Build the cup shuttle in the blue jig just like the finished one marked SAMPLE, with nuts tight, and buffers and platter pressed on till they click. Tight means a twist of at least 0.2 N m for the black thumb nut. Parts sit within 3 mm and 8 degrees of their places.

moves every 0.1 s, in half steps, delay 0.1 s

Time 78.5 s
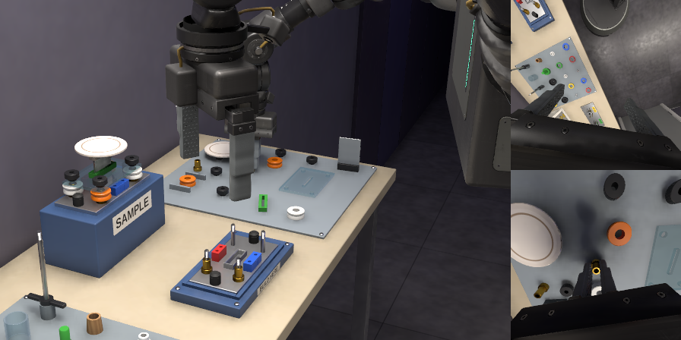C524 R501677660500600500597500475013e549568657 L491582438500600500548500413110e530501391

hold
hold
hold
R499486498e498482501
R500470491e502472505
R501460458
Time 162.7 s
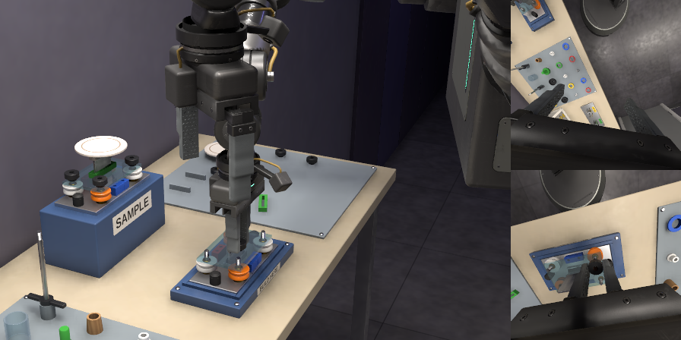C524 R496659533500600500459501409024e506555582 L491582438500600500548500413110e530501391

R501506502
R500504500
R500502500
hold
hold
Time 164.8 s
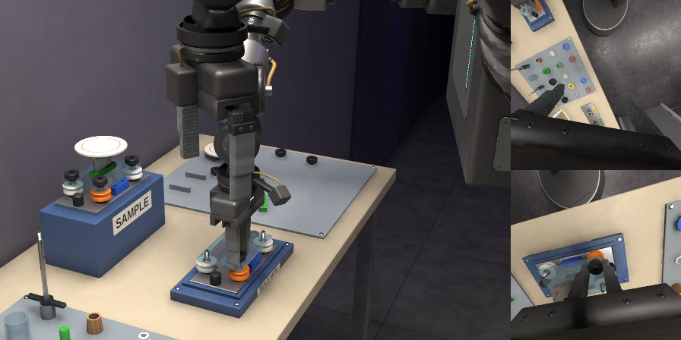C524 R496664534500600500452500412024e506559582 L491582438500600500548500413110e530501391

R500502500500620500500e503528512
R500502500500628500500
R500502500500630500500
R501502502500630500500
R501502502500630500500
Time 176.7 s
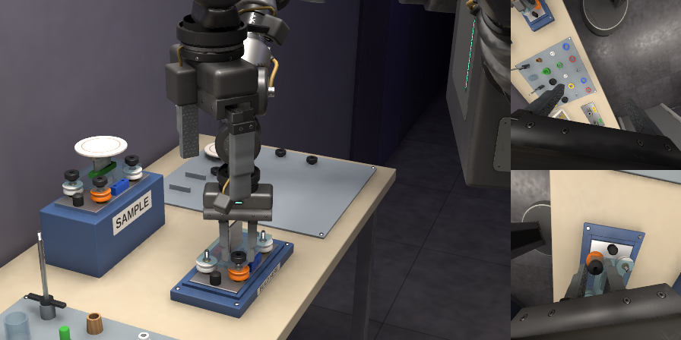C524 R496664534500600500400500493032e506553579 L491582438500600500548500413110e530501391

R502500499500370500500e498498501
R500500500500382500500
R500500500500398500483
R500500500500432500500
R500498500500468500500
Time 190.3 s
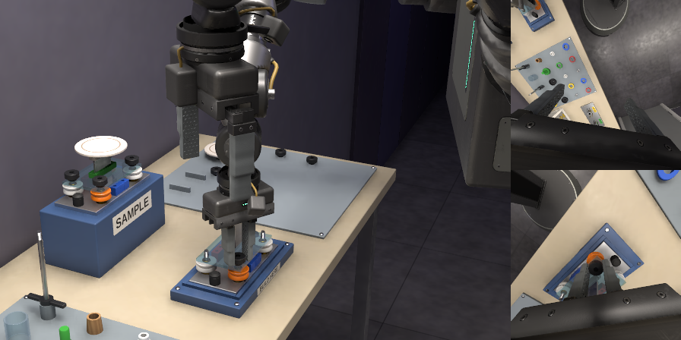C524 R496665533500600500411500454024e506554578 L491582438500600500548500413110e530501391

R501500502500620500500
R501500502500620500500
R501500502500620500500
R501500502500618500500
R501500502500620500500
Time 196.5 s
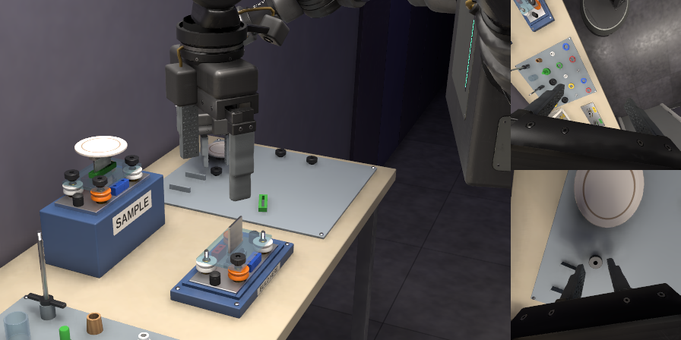C524 R482673654500600499596500527041e533570643 L491582439500600500548500413110e530501391

hold
hold
R500514500
R500526500
R500528500
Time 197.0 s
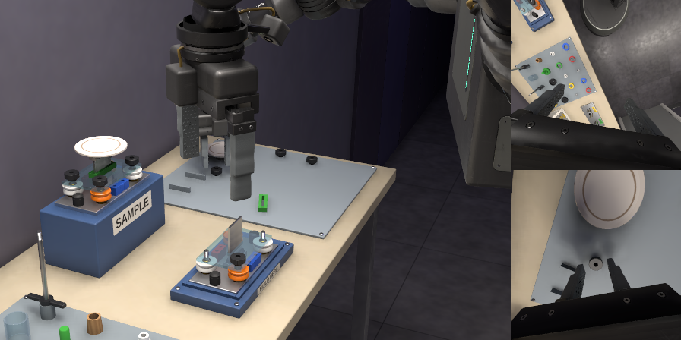C524 R482676654500600500596500527041e533572642 L491582438500600500548500413110e530501391

R498518501
hold
R502502499
hold
R502500499499500498474
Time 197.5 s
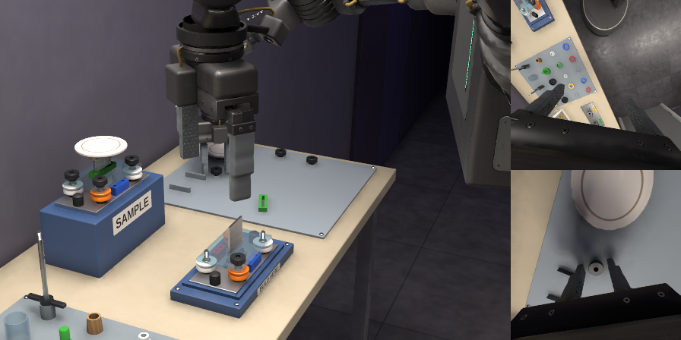C524 R481678654500600500596500527041e532574641 L491582438500600500548500413110e530501391

R500500500
hold
hold
R500500500
hold
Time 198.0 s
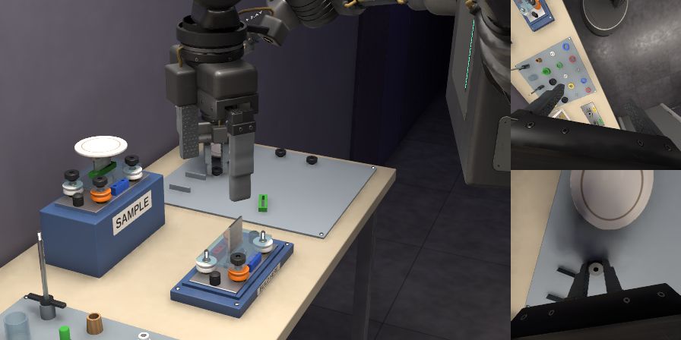C524 R481678654500600500596500527025e532574640 L491582438500600500548500413110e530501391

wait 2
R499484498
R500470489501498502500
R499460459501484502500
R502464427500468500500
R502472416499450498500
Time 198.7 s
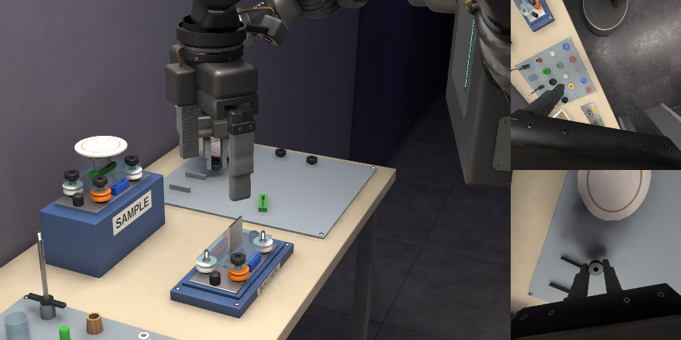C524 R481673649499600500594501534025e533570643 L491582439500600500548500413110e530501391

R501482423499438498500
R499490430500430500500e481474487
R499492435500428500500
R502492436500430500500e485490487
R500492436498432501500
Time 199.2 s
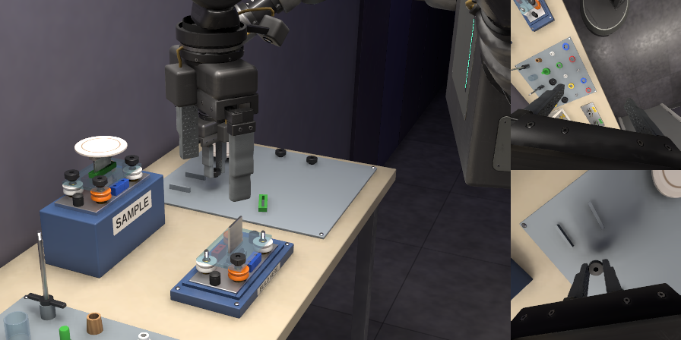C524 R481669630500600500562500579025e530562641 L491582438500600500549500413110e530501391

R501494434498430501500
R499492435500430500500
R499492435500430500500
R499490435500430500500e479498477
R502492436499430498500
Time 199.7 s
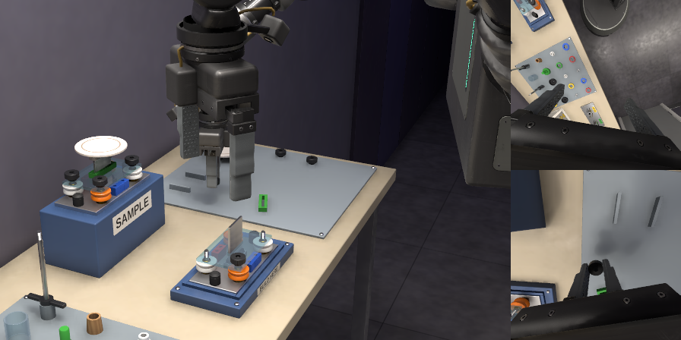C524 R482667612500600500499500600025e525559635 L491582438500600500548500413110e530501391

R502492436499430498500
R500492436500432500500
R501492434500430500500
R499492435500430500500e479500468
R499492435498430501500e482498469
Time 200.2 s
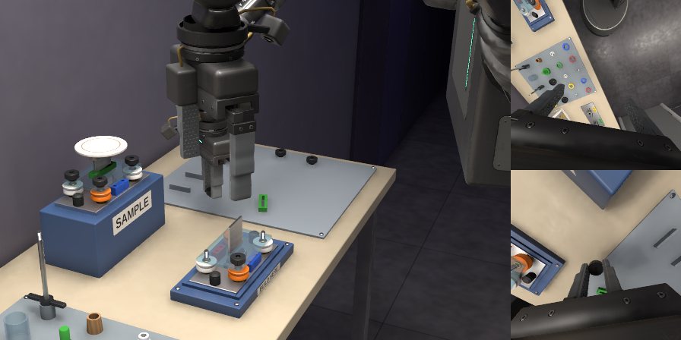C524 R482665596500600500441500581025e519557627 L491582438500600500548500413110e530501391

R502492436498430501500
R499490435500430500500
R502494436500430500500
R501492434500430500500
R501490434500428500500e482498455
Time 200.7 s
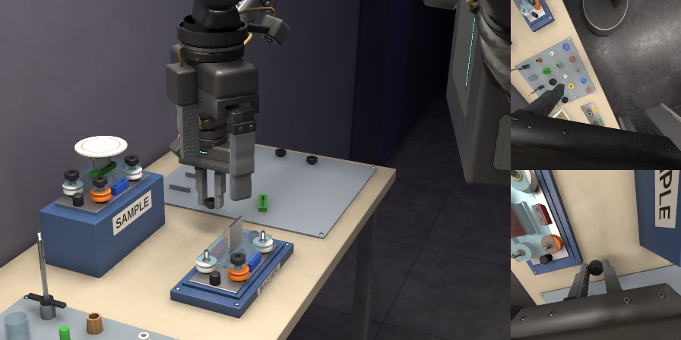C524 R482663580500600500405500532025e514555616 L491582438500600500548500413110e530501391

R499490435500430500500e481500458
R500492436500430500500
R500492436500430500500
R501492434500428500500
R501492434500430500500
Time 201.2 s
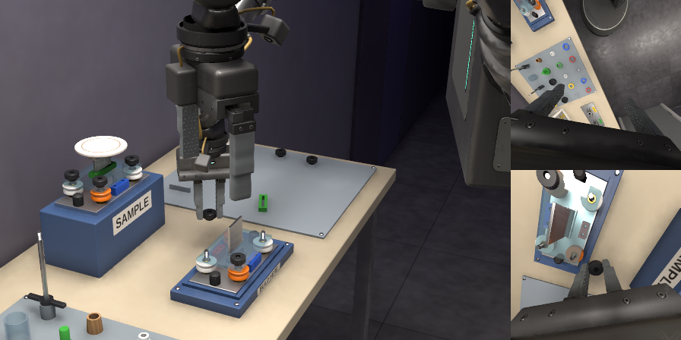C524 R482661565500600500403500477025e510553606 L491582439500600500549500413110e530501391

R500492432500430500500
R500492432500432500500
R500492426498438501500
R500492421498450501500
R500498436500470500500
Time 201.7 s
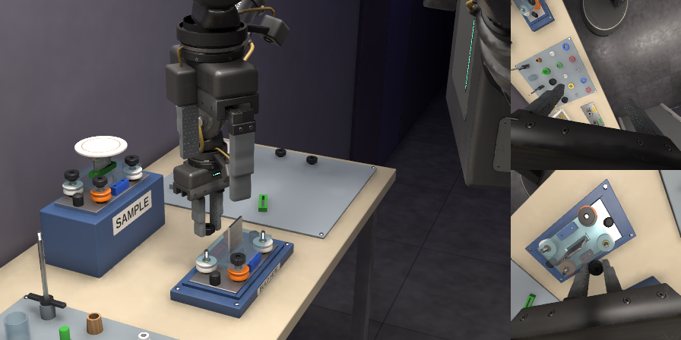C524 R483659547500600500431500428025e507550590 L491582438500600500548500413110e530501391

R501504458500486500500
R501508482
R500508496
R501506502
R501506502
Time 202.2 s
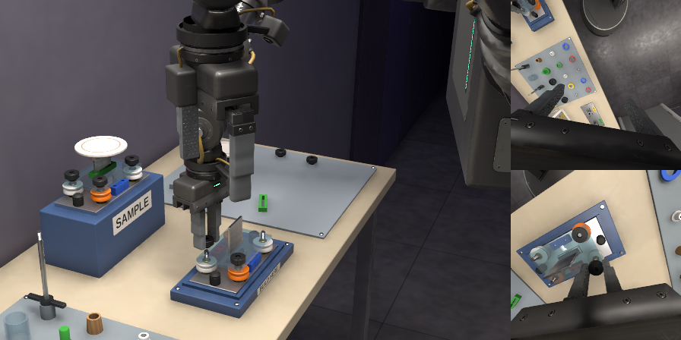C524 R483660540500600500439500421025e506551581 L491582438500600500548500413110e530501391

hold
hold
hold
hold
hold
hold
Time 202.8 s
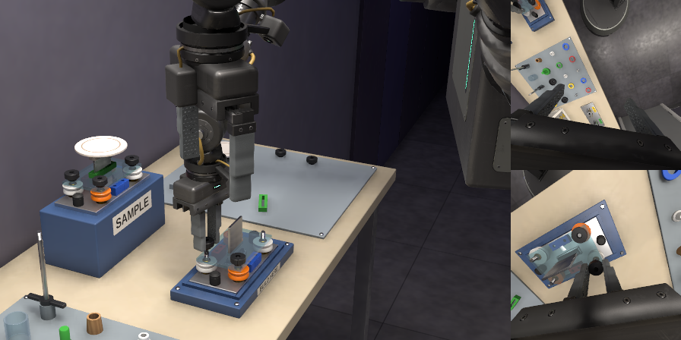C524 R482661540500600500438500421025e506551581 L491582438500600500549500413110e530501391

R502502499
R501504497
R501506497
R500508500
R501510502
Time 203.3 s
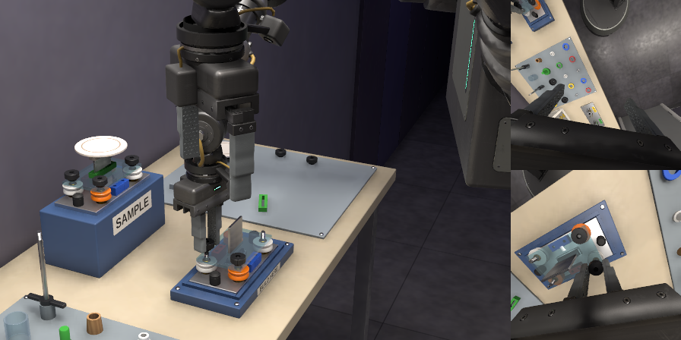C524 R483662539500600500438500421025e506552581 L491582438500600500549500413110e530501391

R499510503
R499512503
R499514503
hold
R498502501
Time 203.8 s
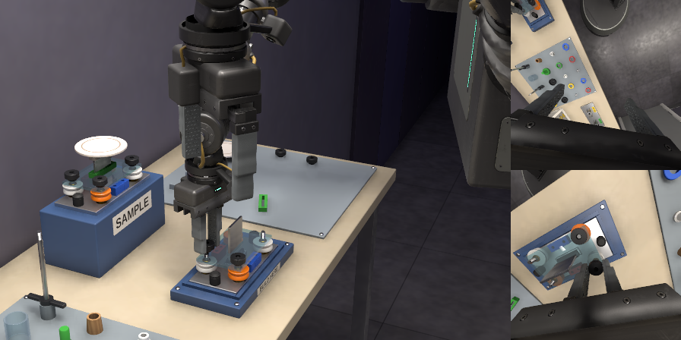C524 R483662539499600500438499421025e506553581 L492582438500600500548500413110e530501391

hold
hold
hold
hold
hold
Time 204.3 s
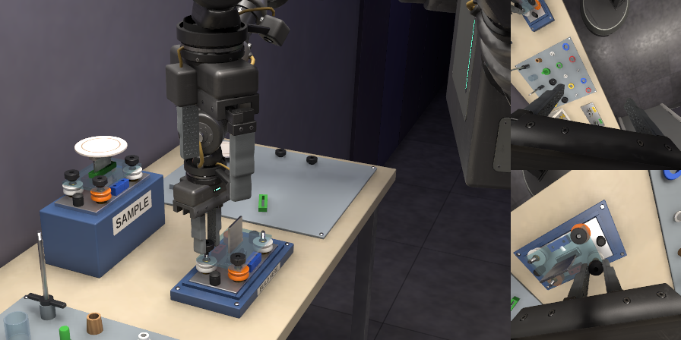C524 R483662539500600500438500421025e506552581 L491582438500600500549500413110e530501391

R501502502
R501498502
R501494502
hold
hold
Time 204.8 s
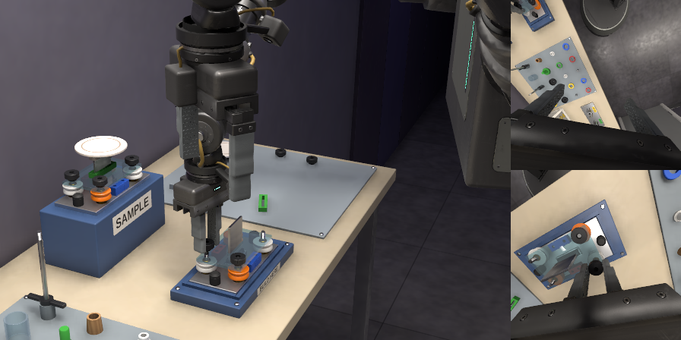C524 R483661540500600500438500421025e506552581 L491582438500600500548500413110e530501391

R500502500
R500506500
R500508500
R500508500
R500508500
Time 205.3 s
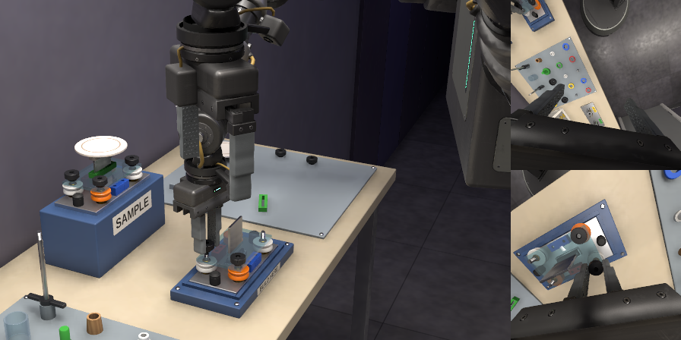C524 R483662540500600500438500421025e506552581 L491582438500600500548500413110e530501391

R500508500
R500506500
hold
hold
R500500500500538500500
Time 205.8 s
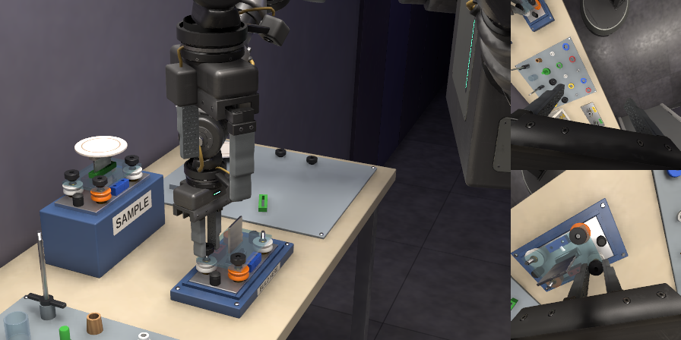C524 R482664540500600500438500421025e506554581 L491582438500600500548500413110e530501391

R500500500500576500500
R500500500500606500500
R500500500500620500500
R500500500500628500500
R500500500500630500500
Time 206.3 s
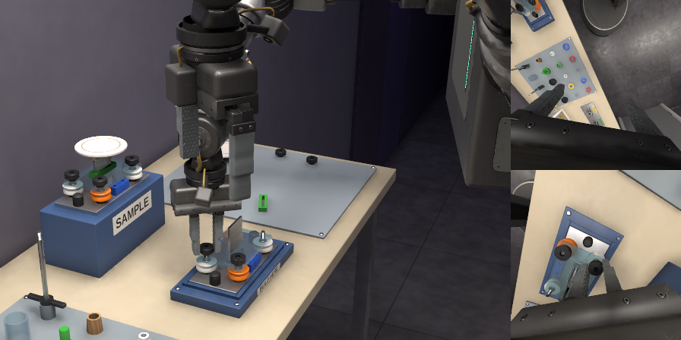C524 R482664540500600500401500486025e506559584 L491582438500600500548500413110e530501391

R501500502500628500500
R501500502500628500500
R501500502499628498500
R501500502499628498500
R501500502500628500500e502518505
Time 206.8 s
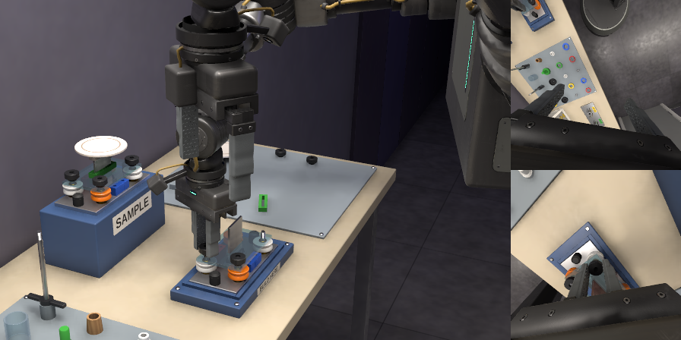C524 R482664540500600500453500589025e508570589 L491582438500600500549500413110e530501391

R501500502499630498500e502508504
R501500502499630498500e501500502
R501500502500628500500e501502502
R503500501500628500500e501502502
R503500501500630500500e501504502
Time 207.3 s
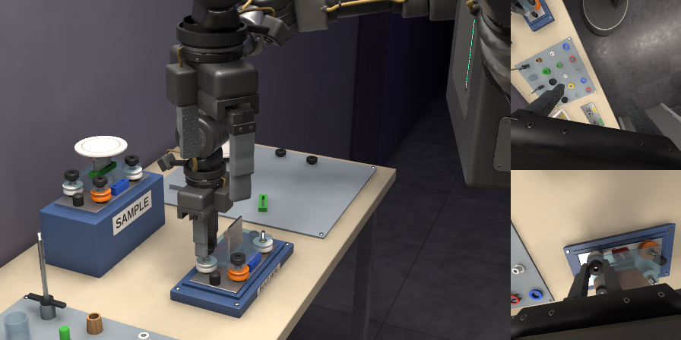C524 R482664540500600500559500581025e508571589 L491582438500600500548500413110e530501391

R503500501500630500500e501504502
R503500501500628500500e497494499
R503500501500628500500e500500500
R503500501500628500500e499500498
R502500499500630500500e500500500
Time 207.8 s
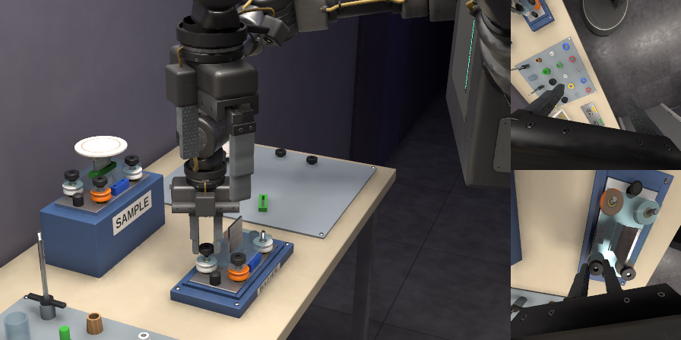C524 R482664540500600500600500492025e508571589 L491582438500600500548500413110e530501391

R502500499500626500500e499502498
R502500499499616498500e500504500
R500500500499598498500e499498498
R500500500500562500500
hold
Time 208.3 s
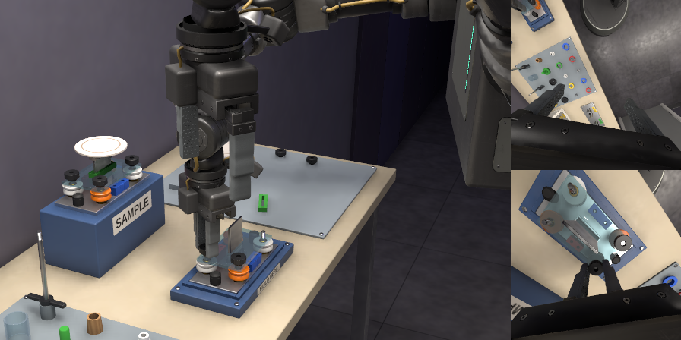C524 R483664540500600500550500413025e508571589 L491582438500600500548500413110e530501391

hold
hold
R500500500500500500510
R500500500500500500507
hold
hold
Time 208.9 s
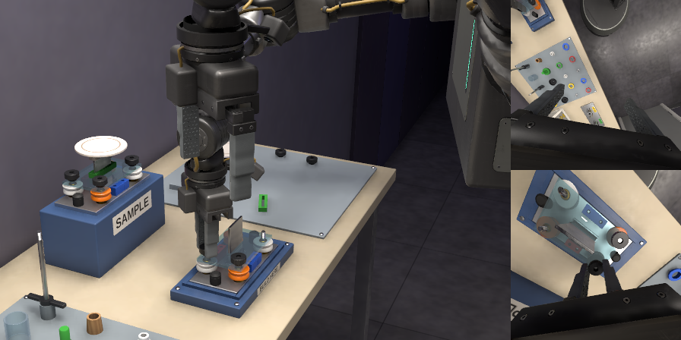C524 R483664540500600500545500411032e508571589 L491582438500600500548500413110e530501391

R500500500500480500500
R500500500500444500500
R500498500500410500500
R500498500500388500500e495468489
R502500499500376500500
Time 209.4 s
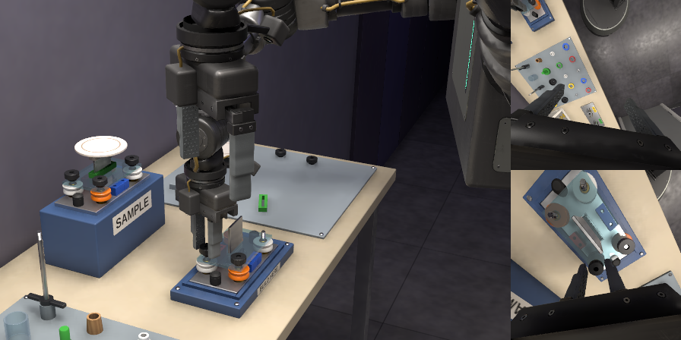C524 R482664540500600500572500431032e508569589 L491582438500600500548500413110e530501391

R502500499500370500500
R503500501500370500500e495462485
R498498501500372500500
R498498501500372500500
R500498500500372500500
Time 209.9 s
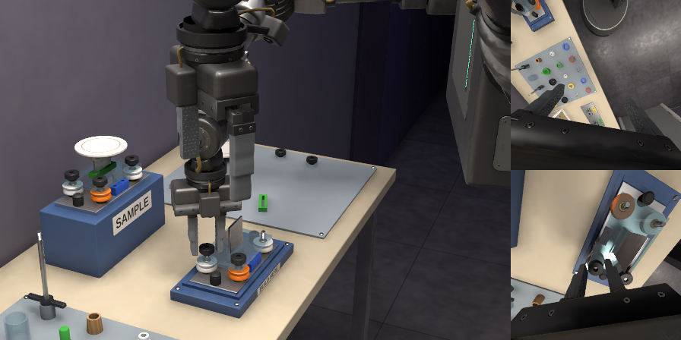C524 R483664540500600500594500533032e506560584 L491582438500600500549500413110e530501391

R503498501500372500500
R500500500498372501500e499486494
R500500500498372501500e499498503
R498500501500370500500e500504504 Le502500499
R499498503500372500500e499502503
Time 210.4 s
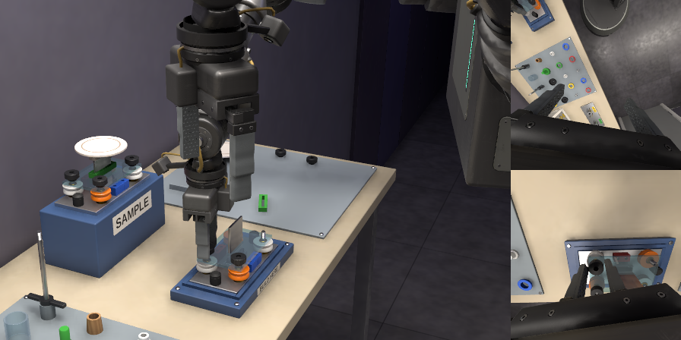C524 R483664540500600500511500599032e506555582 L491582438500600500548500413110e530501391

R500500500500372500500e500500500 Le501500502
R500498500500372500500e500496500 Le502498499
R500500500500372500500e500498500 Le500498500
R500500500500372500500e500500500 Le500500500
R500500500498372501500e499498503
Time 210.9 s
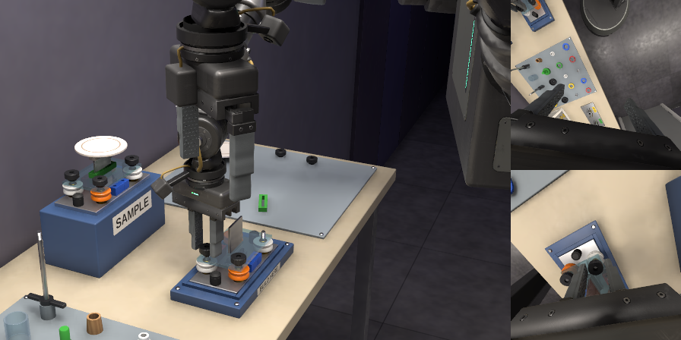C524 R482664540500600500410500544032e506555581 L491582438500600500548500413110e530501391

R500500500498372501500e499498503
R500498500500372500500e498500501
R502500499500378500500
R502500499500390500500
R500498500500420500483
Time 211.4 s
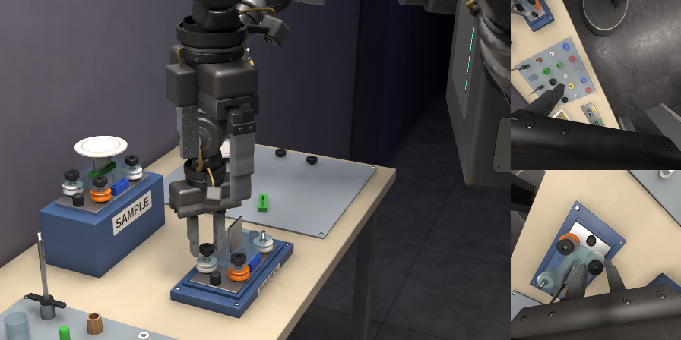C524 R482664540500600500414500448032e506554581 L491582438500600500549500413110e530501391

R500498500500460500500
hold
hold
R500502500500520500500
R500502500500556500500
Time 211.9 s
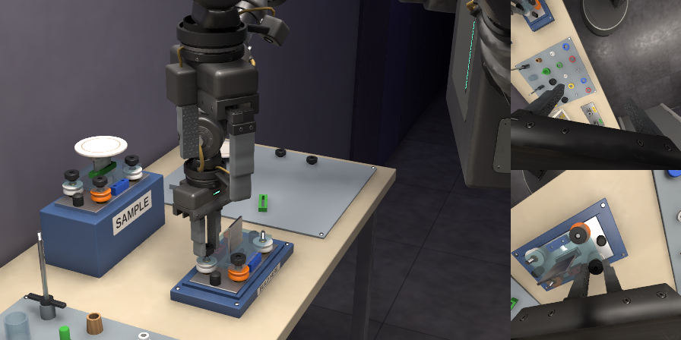C524 R482664540500600500438500422025e506552579 L491582438500600500548500413110e530501391

R500502500500592500500
R500502500500614500500
R500502500500624500500
R501502502500630500500
R501502502500632500500
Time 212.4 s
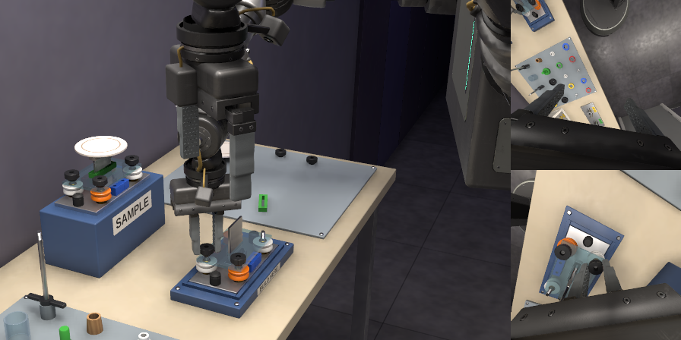C524 R482664540500600500401500485025e506558583 L491582438500600500548500413110e530501391

R501502502500630500500
R501502502500630500500
R501502502500628500500
R501502502500630500500
R500502500500630500500
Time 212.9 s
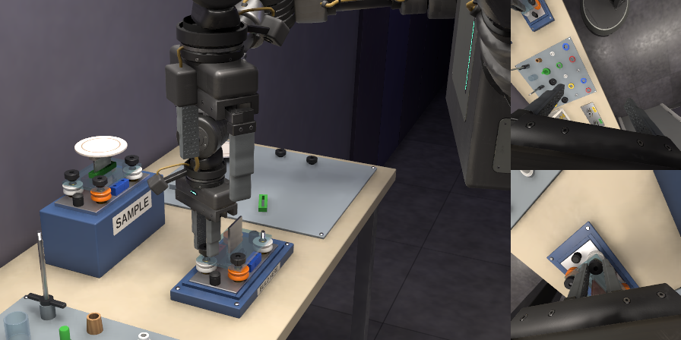C524 R482664540500600500453500589025e507569589 L491582438500600500549500413110e530501391

R500502500500630500500e503516503
R502502499500628500500e503508501
R503502501500628500500e500500500
R503502501499630498500e498496501
R503502501499630498500
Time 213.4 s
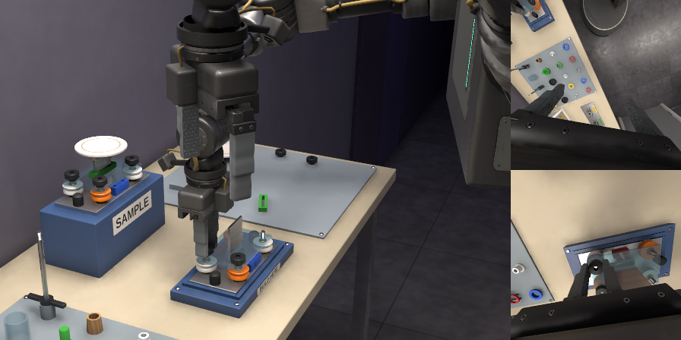C524 R482664540500600500560500580025e508570589 L491582438500600500548500413110e530501391

R503502501500628500500e500500500
R503502501500630500500e502504499
R502502499500630500500e501502497
R502502499500630500500e499500498
R502502499500628500500e500500500
